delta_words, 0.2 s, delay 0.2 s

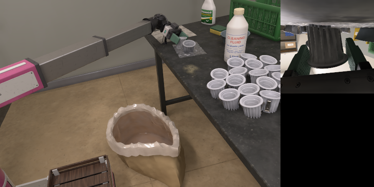R 167 452 1166, 59 42 -69, 68 20 70, 67. Camera 1263, -8 55 83, 99 14 0

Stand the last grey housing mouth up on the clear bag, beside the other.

R right 9 down 1 away 5 tipaway 0 close 9
